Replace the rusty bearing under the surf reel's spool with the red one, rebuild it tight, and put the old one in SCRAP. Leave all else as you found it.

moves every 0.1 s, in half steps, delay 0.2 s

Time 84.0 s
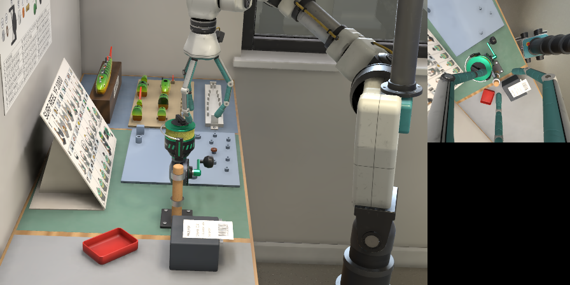C525 R499665648500600500551500414062t500465700i533519699m466520699e549605724

R521524646t500506500i490495500m510494500e584548594
R520536644t500501500i499500500m501500500e584552587
R519544642t500512497i488493497m512493497e587560583
R520552639t500502500i499499500m501499500e589558575
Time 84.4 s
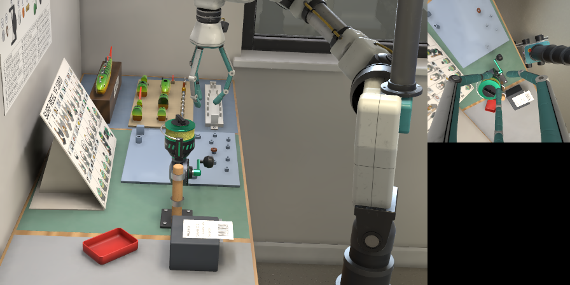C525 R502668670500600499551500414039t500476700i523513699m477513699e561612738

R521558637i497498501m503498501
R521564634m499501502
R520570632
R518578629
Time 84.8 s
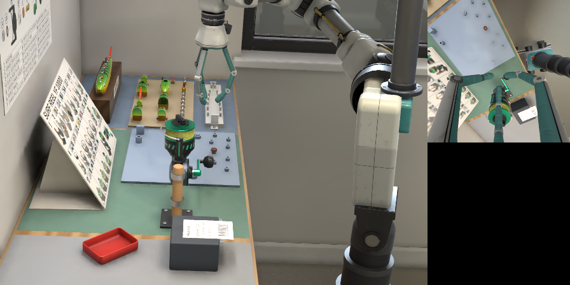C525 R505677692500600499551499414032t500478700i520511700m480511700e575621749

R518584624
R519592619e578556533
R518598613
R516608602
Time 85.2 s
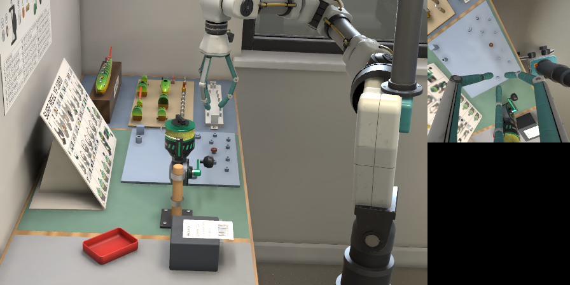C525 R509692715501600499551499414032t500478700i519511700m481511700e587631756

R514618590
R511624570
R509622550
R507606528
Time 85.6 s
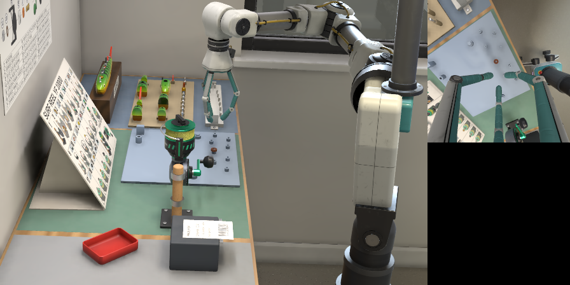C525 R510708728501600499551499414032t500478700i519511700m481511700e596639759

R504582511
R504550502
R503526498
hold
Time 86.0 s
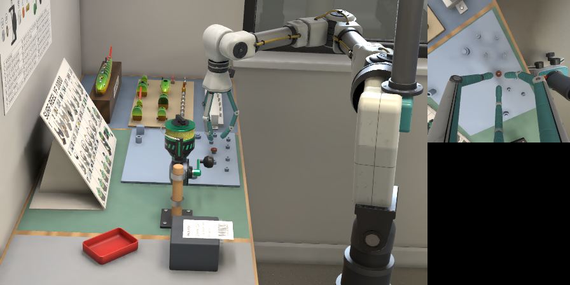C525 R511723732501600500551500414032t500478700i519511700m481511700e598644759

hold
hold
hold
R501516497
R501534497e497504499
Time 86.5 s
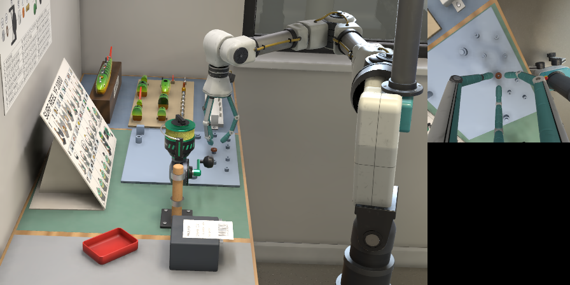C525 R511724732500600500551500414032t500478700i519511700m481511700e598645760

R501544497
R501540497
R501526497
hold
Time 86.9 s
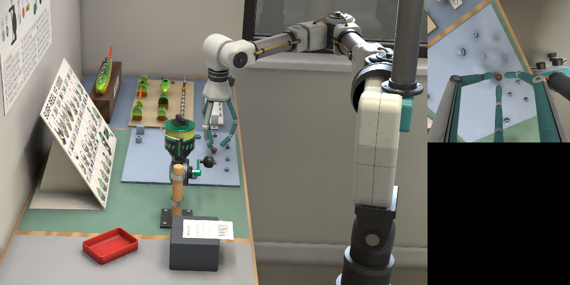C525 R511730732500600500551500414032t500478700i519511700m481511700e598645759

hold
Rt500503500i497499500m503498500
Rt500505500i495497500m505497500
Rt500505500
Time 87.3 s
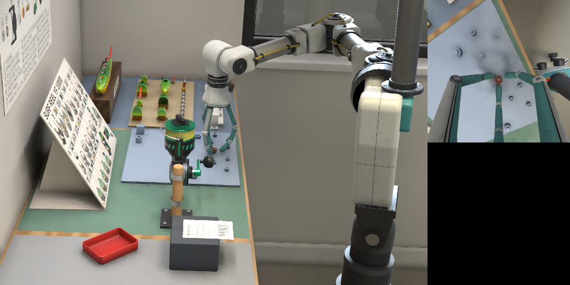C525 R511732732500600500551500414032t500478700i519511700m481511700e598646759

Rt500505500i495497500m505497500
Rt500505500i495497500m505497500
Rt500505500i495497500m505497500
Rt500501499i498499499m502499499
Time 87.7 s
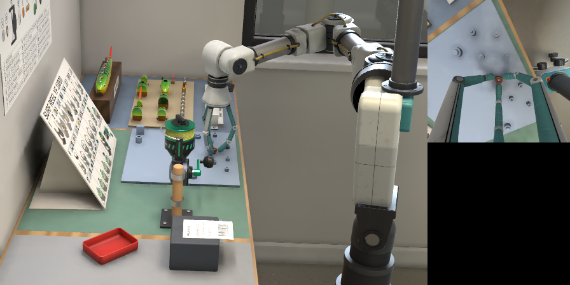C525 R511732732500600500551500414018t500485700i513508700m487508700e598646759

Rt500505498i493496497m507496497
Rt500509497i488493495m512493495
Rt500510497i488493495m513492495
hold
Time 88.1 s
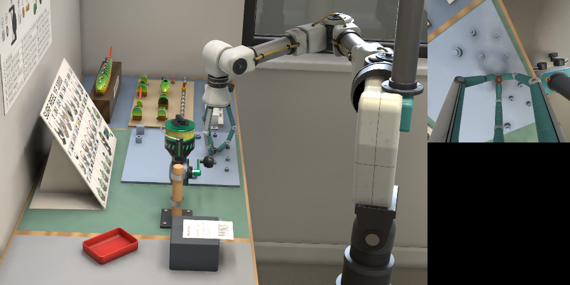C525 R511732732500600500551500414015t500486699i512507699m488507700e598646759

Rm511492495
hold
hold
R502482499
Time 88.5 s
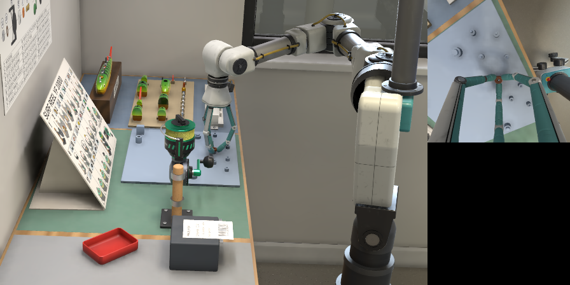C525 R511732732500600500551500414013t500487699i511507699m489507699e598646759

R502464496
R501428495500498500500
R501396490498496501500
R496368481499494503500
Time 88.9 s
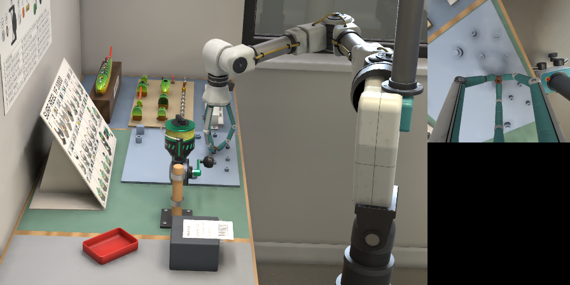C525 R511729732500600500551500414013t500487699i511507699m489507699e598645759

R493354472e492458498
R486350457499494503500e476452491
R482352443499494503500e465446488
R478360427
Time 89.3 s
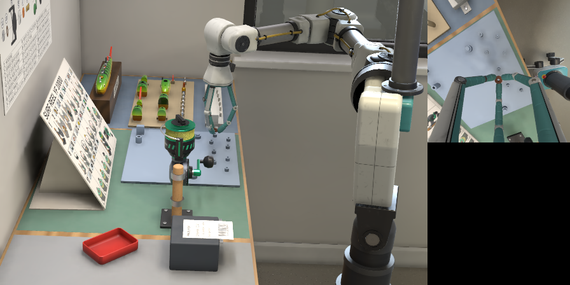C525 R510707728498600500554501416013t500487699i511507699m489507699e597639759

R473366416499494503500
R468378403501494502500i490492496m510491496
R463388391499492503500
R459400380e418442460
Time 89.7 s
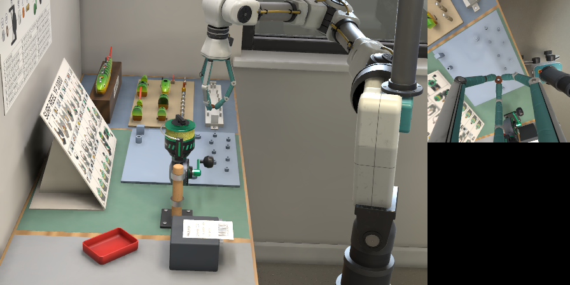C525 R505686717497600499556501417013t500487699i511507699m489507699e588630756

R457412372498494501500e416438452
R455424366499494503500e412442445
R452436361499494503500e409444438
R450448357499494503500e409454433
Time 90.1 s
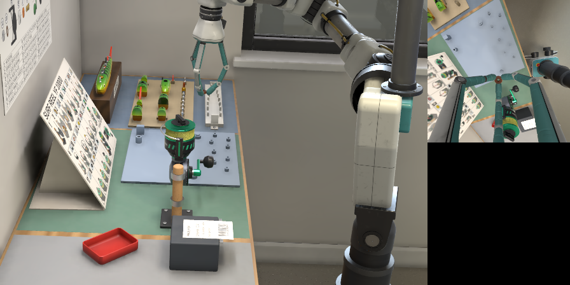C525 R499673700496600499559502419013t500487699i511506699m489506699e574620749

R448458354498494504500e409456426
R447470352498494504500e409466421
R448480350498494504500e409470414
R448490350499494503500e412478411
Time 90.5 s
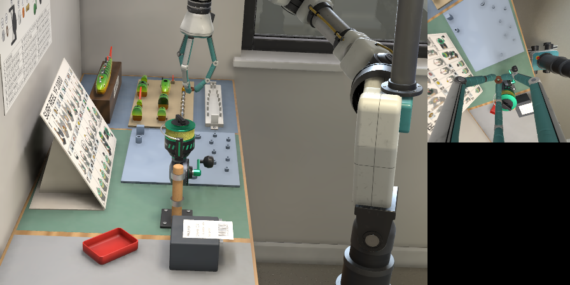C525 R491665679494600499562502421013t500487699i511506699m489506699e559612737

R446500351499494503500e416482406
R444512352499494505500e417488400
R445522353499492505500
R446532355
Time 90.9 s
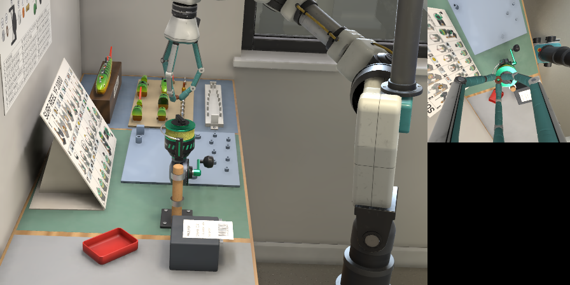C525 R482664656494600498564503423013t500487699i511506699m489506699e545608722

R446544358498494504500
R446556362498494504500e432526398
R447566368499494505500e441528400
R449578375499494505500e443538401
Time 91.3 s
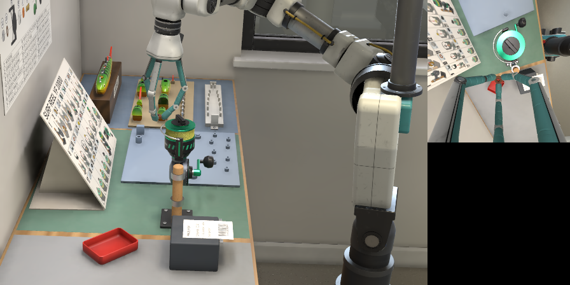C525 R471670631492600497567503426013t500487699i511506699m489506699e532610705

R451590383499494505500e448546405
R453604393499494505500e453558414
R455616406499494505500e460562421
R460626421499492505500
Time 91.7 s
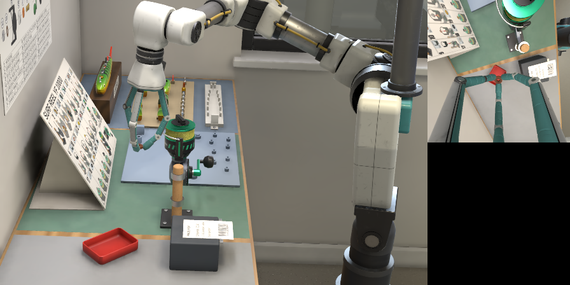C525 R464682614490599497569504428013t500487699i511506699m489506699e524616689

R464634435
R472630454499494505500
R479622468499494505500
R484600481e488558484
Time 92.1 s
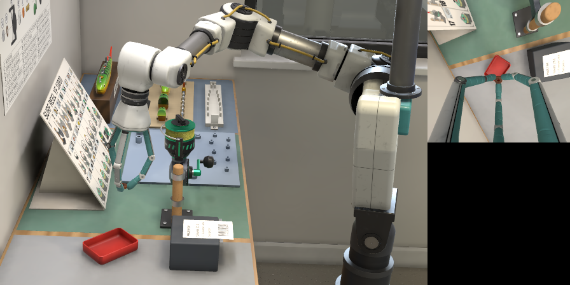C525 R457702602489599496571505430013t500487699i511506699m489506699e518628679

R489578490e493540488
R494548494e495528491
R500526496e497516495
hold
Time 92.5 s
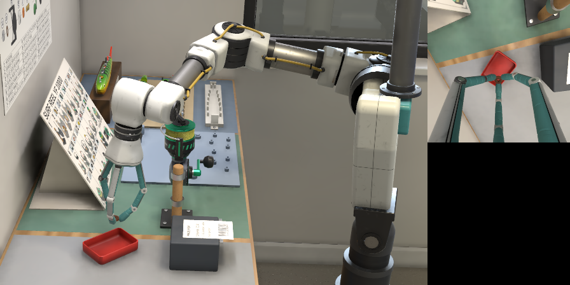C525 R454718599487599495573506432013t500487699i511506699m489506699e517635677

hold
hold
R495518491
R486540488
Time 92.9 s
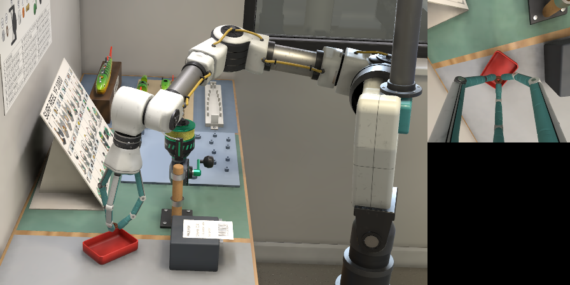C525 R454720599487599495573506432013t500487699i511506699m489506699e517636677

R482558485
R484564489
R489556493
R494546494t500507497i492495497m509494496
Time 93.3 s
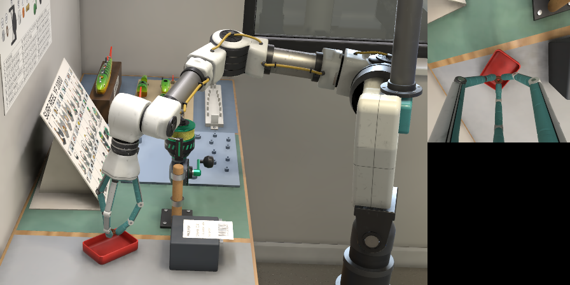C525 R451727598487599495573506432013t500487699i511506699m489506699e516641674

R497528495t500502499i497498499m503498499
Rt500499500i501500500m499500500
Rt500499500i501501500m499501500
Rt500498500i502501500m498501500
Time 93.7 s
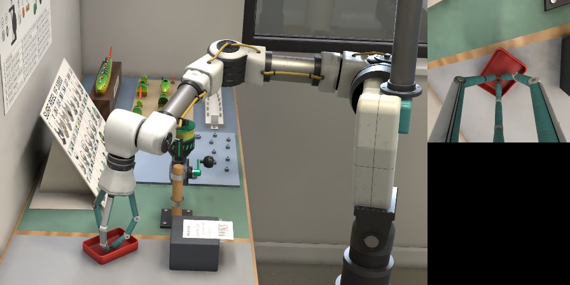C525 R450733597487599495573506432015t500486699i512506699m489506699e515645672

Rt500498500i502501500m498501500
Rt500497500i503501500m497501500
Ri502501500m497502500
Ri502501500
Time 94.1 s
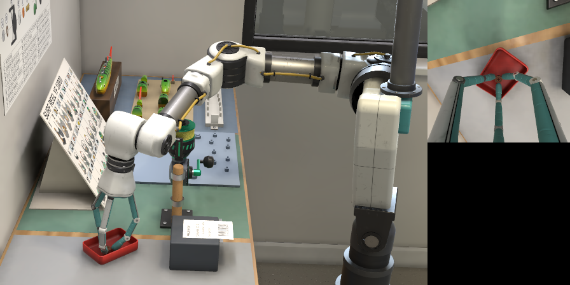C525 R450733597487599495573506432020t500483699i514508699m486508700e515645672

Ri501501500
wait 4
R502500499
hold
hold
R505474501
R508448502t500497500i502502500m498501500e501468506
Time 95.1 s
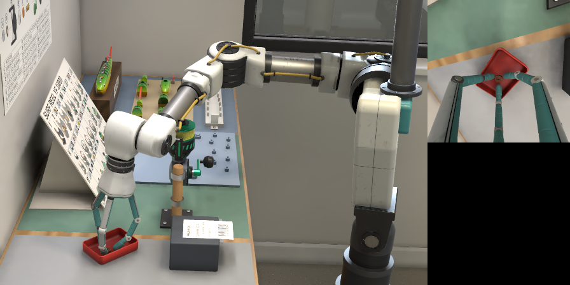C525 R450733597487599495573506432025t500481699i516509699m484509700e515645672

R513418502t500491500i507505500m493504500e503448510
R515398502t500486500i512507500m488507500
R518380503t500484500i515508500m485509500
R519368505t500486500i513507500m487508500
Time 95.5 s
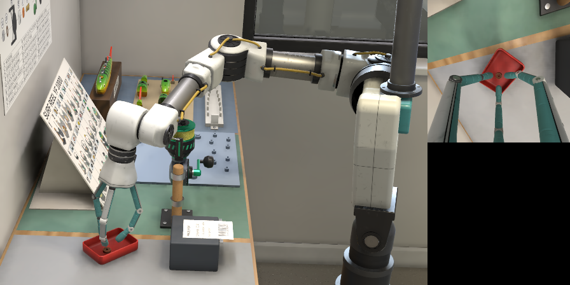C525 R451724598487599495573506432041t500472699i523513700m477513700e516639674

R516378504t500492500
R515402502e509448504
R512440500
R506468499
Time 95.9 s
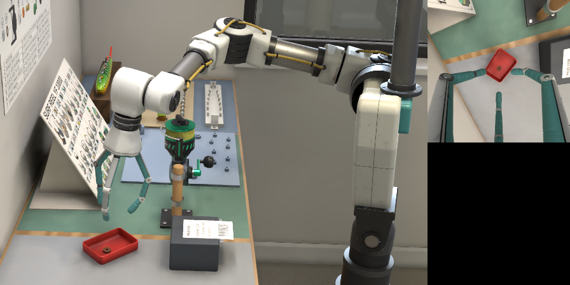C525 R454705599486599495573506432069t500459699i535520700m465521700e518629677

hold
hold
hold
hold
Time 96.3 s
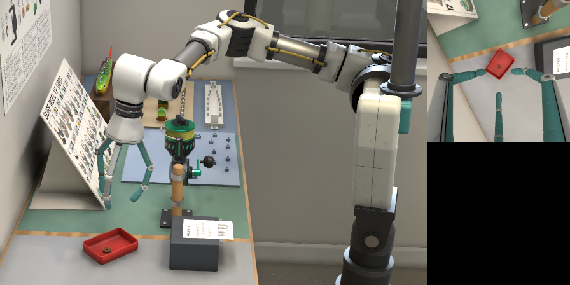C525 R454701599487599495573506432070t500459699i536520700m464521700e518626677

hold
hold
hold
hold
